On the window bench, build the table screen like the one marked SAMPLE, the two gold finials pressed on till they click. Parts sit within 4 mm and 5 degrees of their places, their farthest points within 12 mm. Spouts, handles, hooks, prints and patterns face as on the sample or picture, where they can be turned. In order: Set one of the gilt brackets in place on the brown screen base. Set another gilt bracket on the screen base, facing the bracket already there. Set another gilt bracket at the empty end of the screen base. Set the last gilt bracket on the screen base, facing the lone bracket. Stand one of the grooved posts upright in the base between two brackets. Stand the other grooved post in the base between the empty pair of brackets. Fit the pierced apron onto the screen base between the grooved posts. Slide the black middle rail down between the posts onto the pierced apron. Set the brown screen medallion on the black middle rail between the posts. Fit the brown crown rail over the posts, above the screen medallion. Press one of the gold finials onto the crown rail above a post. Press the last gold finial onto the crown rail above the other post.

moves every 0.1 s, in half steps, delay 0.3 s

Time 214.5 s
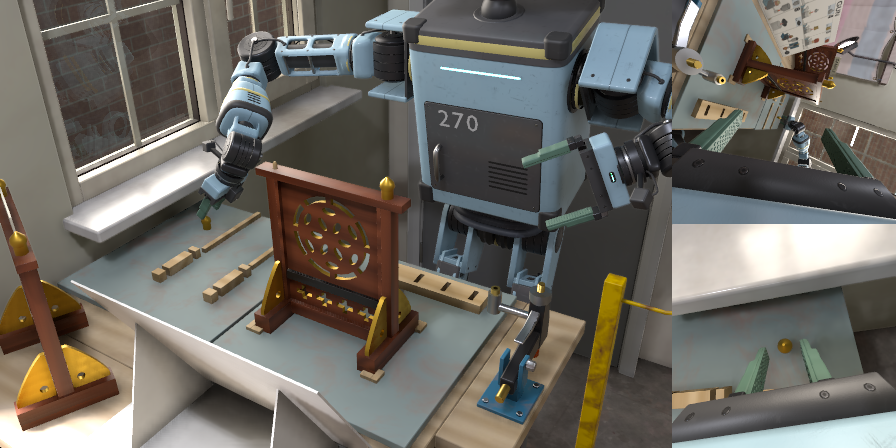C529 R417692613450582528549500587044e451615667 L576629499409539516461408508110e698614517

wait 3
R495514503
R490528505
R487536509
R485538508
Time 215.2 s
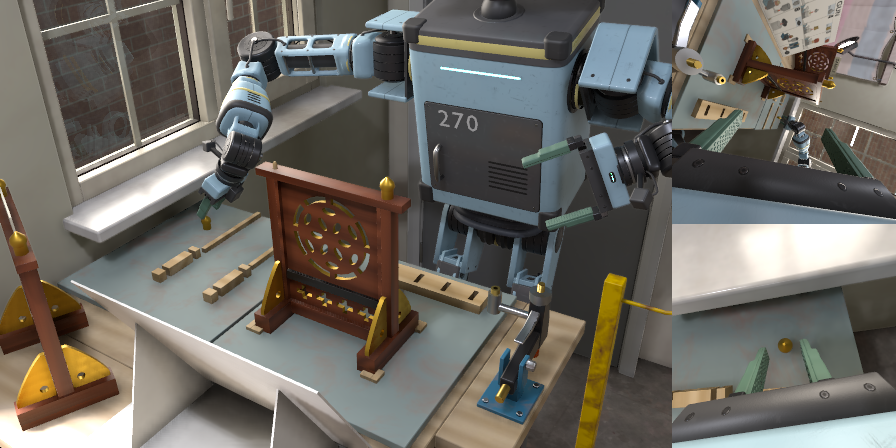C529 R417692613450582528549500587044e451615667 L576629499409539516461408508110e698614517

R488530507
R492520506
hold
hold
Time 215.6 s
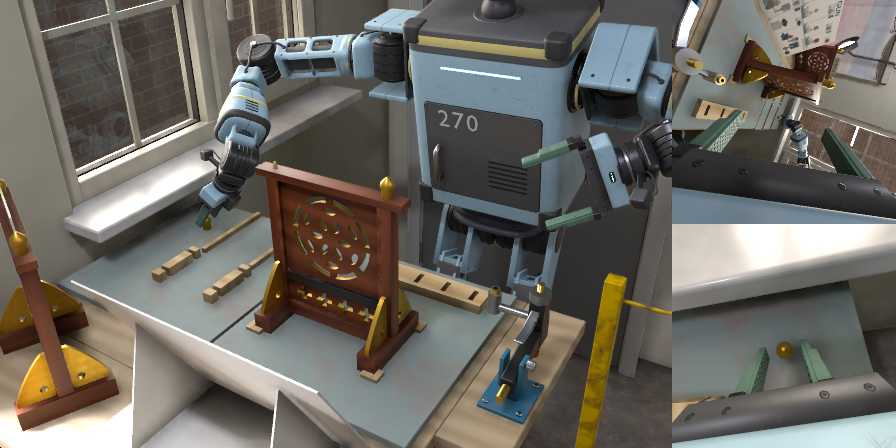C529 R415700614450582528549500587044e451617665 L576629499409539516461408508110e698614517

hold
R500500500500500500460
R500500500500500500460
R500500500500500500465
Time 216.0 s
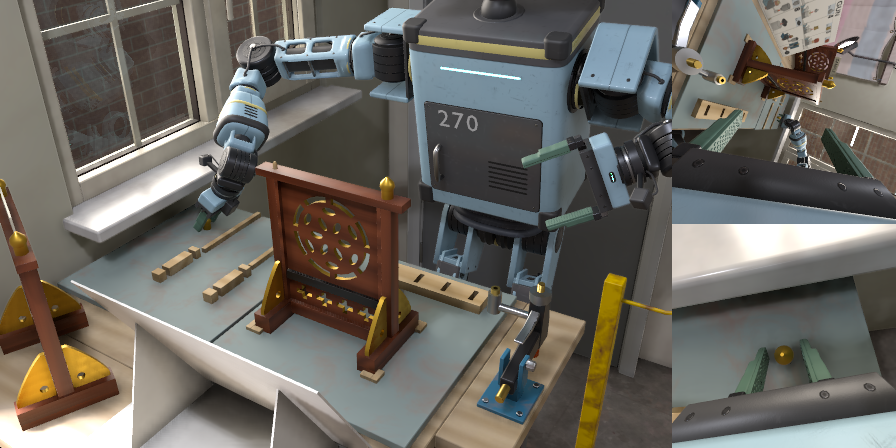C529 R414702615450582528549500587044e451618665 L576629499409539516461408508110e698614517

hold
hold
hold
R501492498
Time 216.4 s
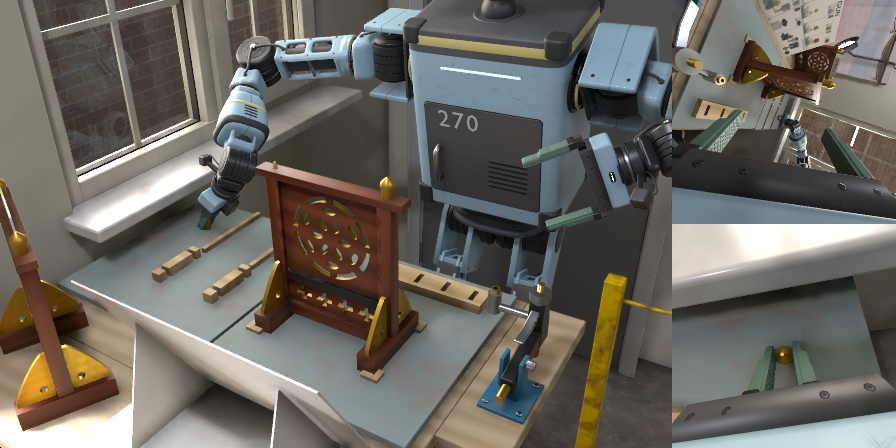C529 R414702615450582528549500587023e451618665 L576629499409539516461408508110e698614517

R503482497
R507464496
R511450493500498500500
R517438480500494500500
R524434463500488500500
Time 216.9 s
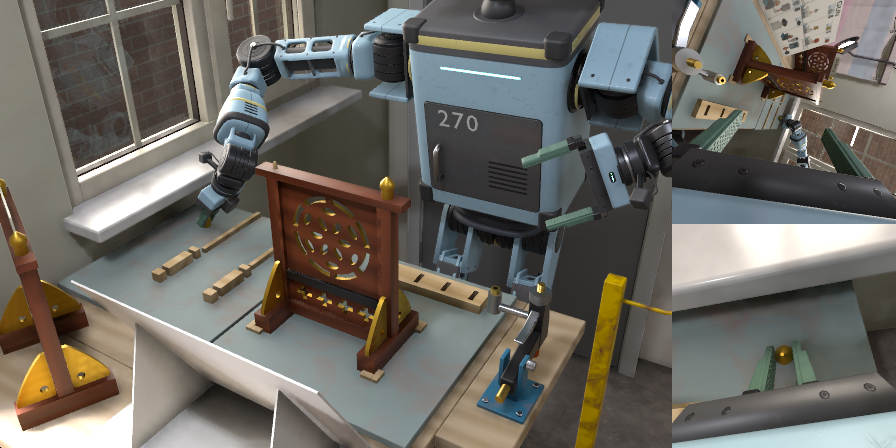C529 R415697614450582528549500587023e451617667 L576629499409539516461408508110e698614517

R533430445500482500500
R541430435502478501500e492480472
R543430427502476501500
R544430425500476500500
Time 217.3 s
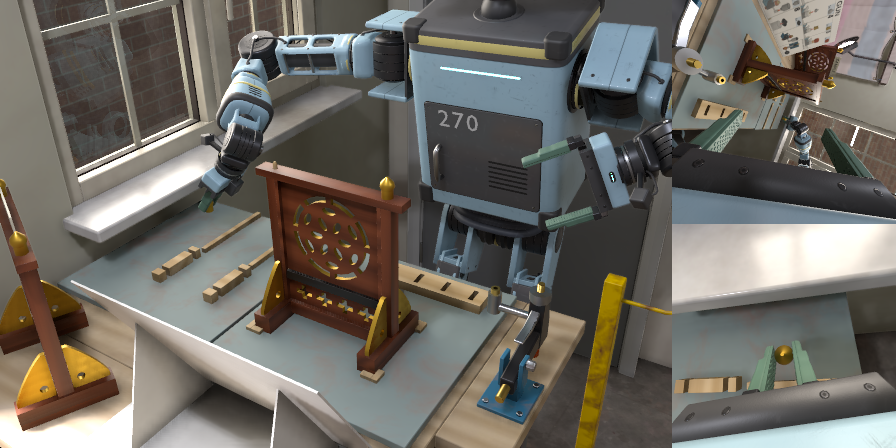C529 R420683607448582523541500591023e451614667 L576629499409539516461408508110e698614517

R544430425500476500500
R543430427500476500500
R543428427501476498500
R541426429500476500500e496466444
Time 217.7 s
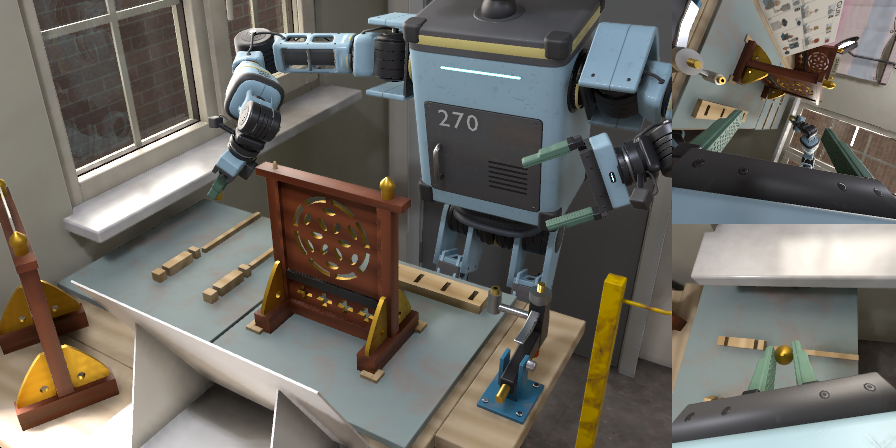C529 R429668591444582514524500597023e449609658 L576630499410539516461408508110e698614517

R541426429500478500500e498460445
R541426429500480500500
R539424428500480500500
R539426428500480500500
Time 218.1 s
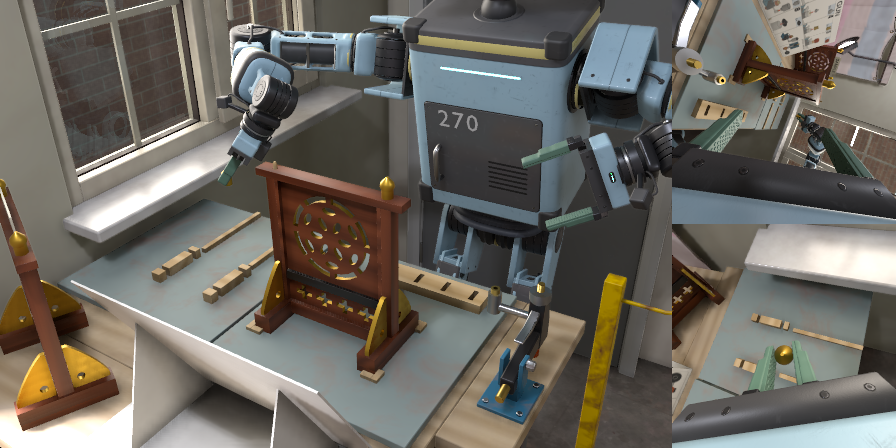C529 R438652575443582504506500600023e448603647 L576630499410539516461408508110e698614517

R539424428498480499500
R538424430500480500500
R539424428500480500500e523444444
R539428426500480500500e528436448
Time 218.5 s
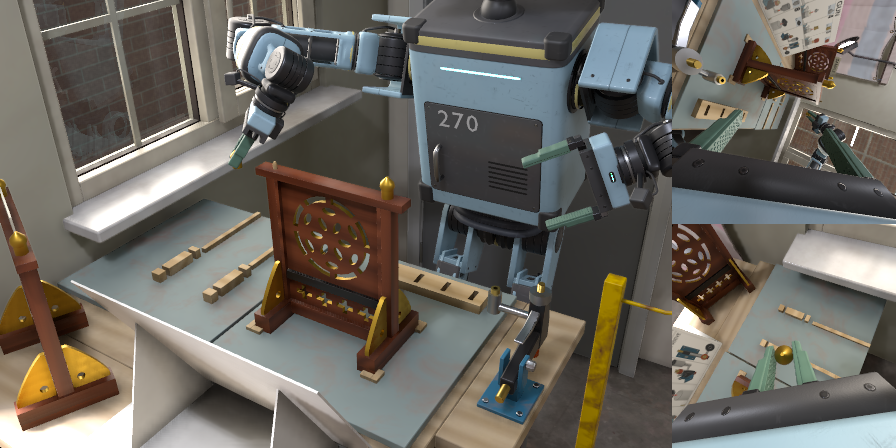C529 R447635559443582495491500600023e450595634 L576629499410539516461408508110e698614517

R544436424498474499500e530448449
R551454422500468500500
R557464417498462501500
R559488418500460500500
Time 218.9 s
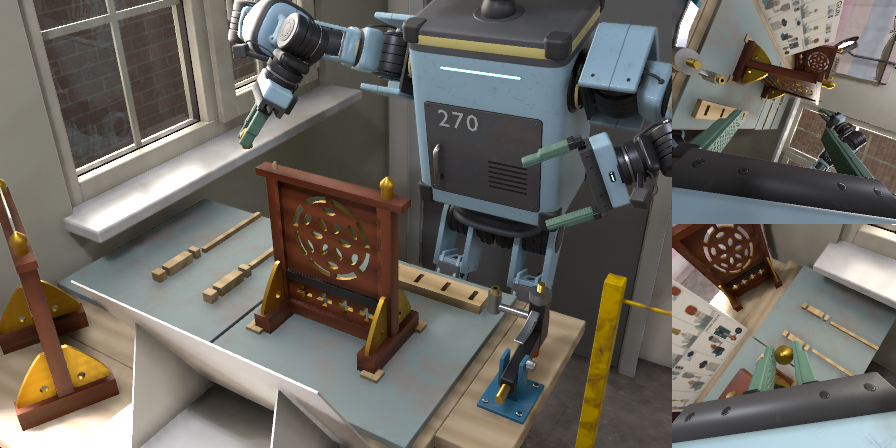C529 R456620543445582486474499597023e455583621 L576630499410539516461408508110e698614517

R540508445500472500500
R518524474498486499500
R504522495
hold
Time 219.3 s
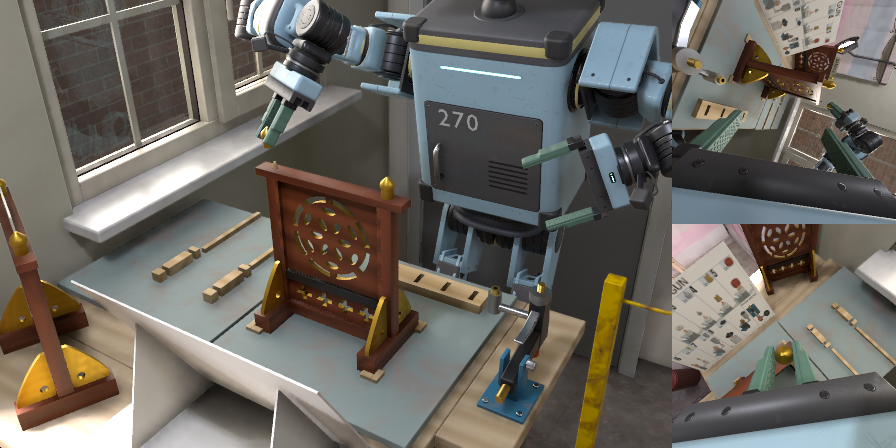C529 R467616527450582472451499587023e460581611 L576630498409539516461408508110e698614517

hold
hold
R500508500
R500516500
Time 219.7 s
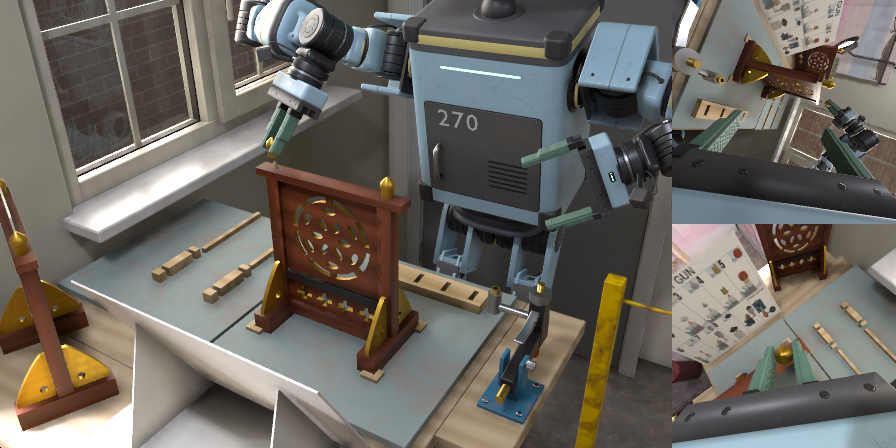C529 R468619527451582470449500586023e459583611 L576629499409539516461408508110e698614517

R500520500
R498518499
R498514499
R500510500
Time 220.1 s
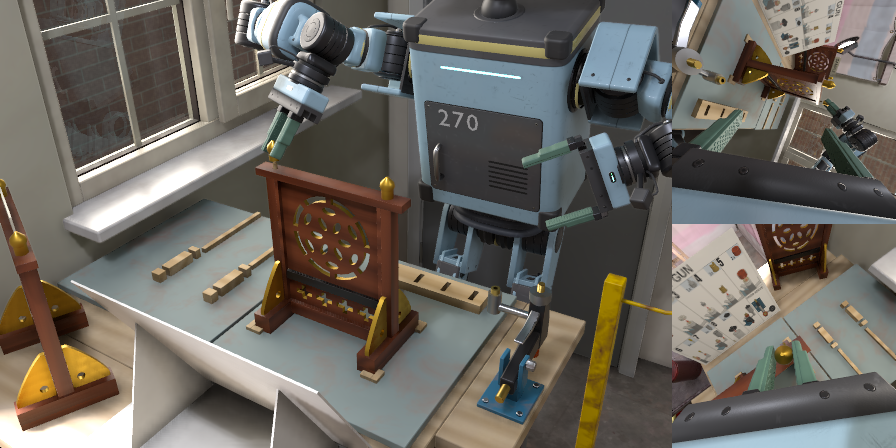C529 R468622527451582471449500586023e459584611 L576629499409539516461408508110e698614517

hold
hold
hold
R500504500
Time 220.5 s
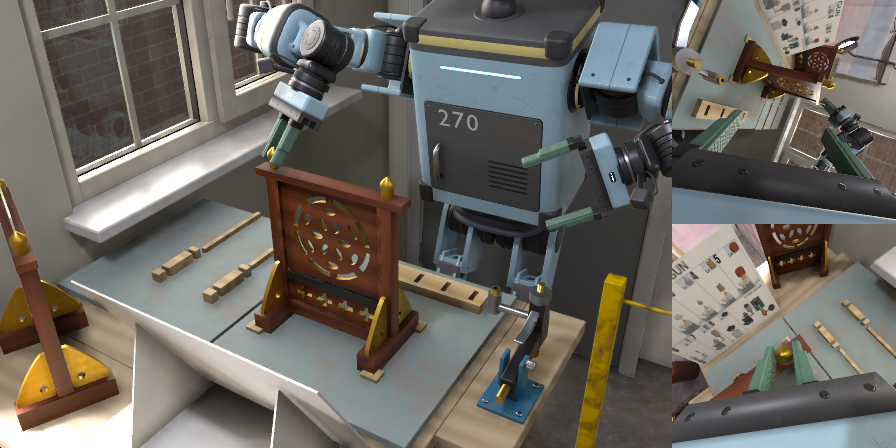C529 R468624527451582471449500586023e459585611 L576629499409539516461408508110e698614517

R500510500
R498516499
R498520499
R498526499502500499500
R499528498
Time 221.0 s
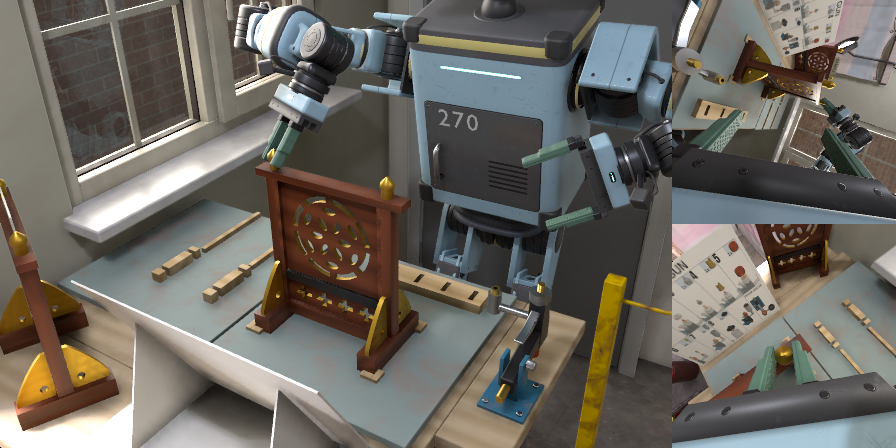C529 R468625526451582470449501586023e458586611 L576629499409539516461408508110e698614517

hold
R496530499
hold
hold
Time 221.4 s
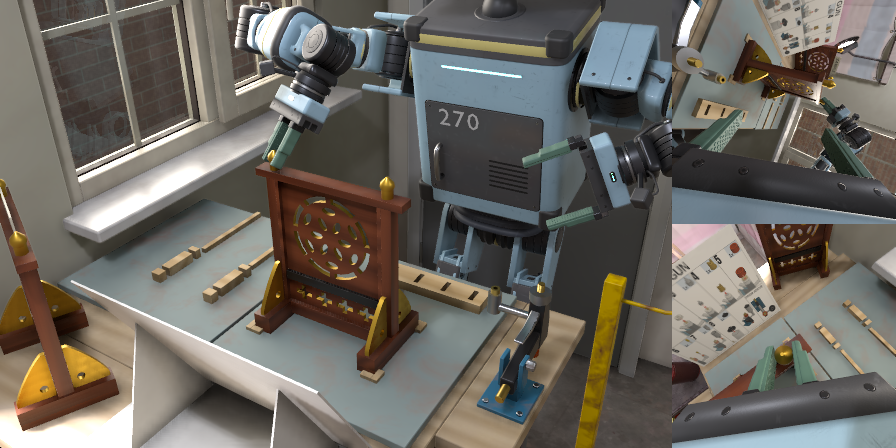C529 R468625526450581469449501586023e459586610 L576630499409539516461408508110e698614517

R498524501
R498518501e500498500
R498510499
R499506502502500499500
R499504502
hold
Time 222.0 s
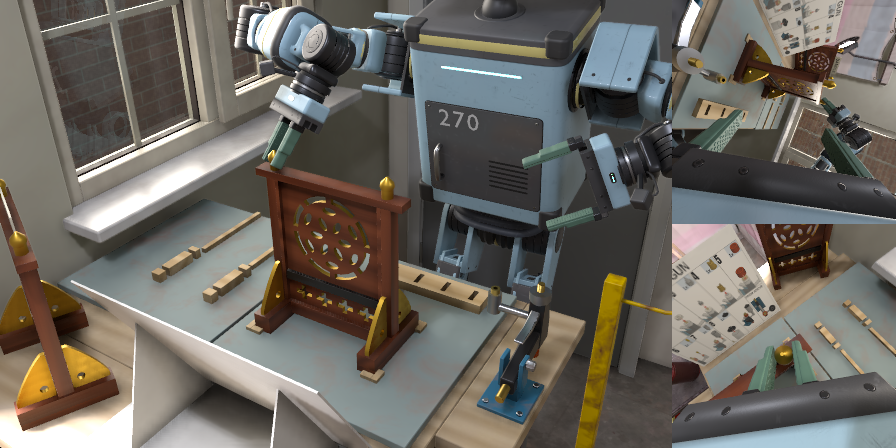C529 R468625526450581470449501586023e459585610 L576630499410539516461408508110e698614517

hold
hold
R500504500502500499521
hold
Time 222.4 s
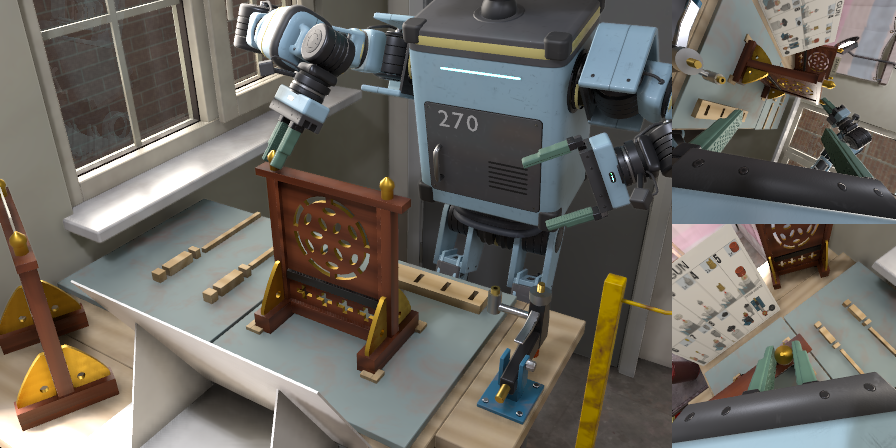C529 R468625526450581470449501586023e459585611 L576629499409539516461408508110e698614517

hold
hold
hold
hold
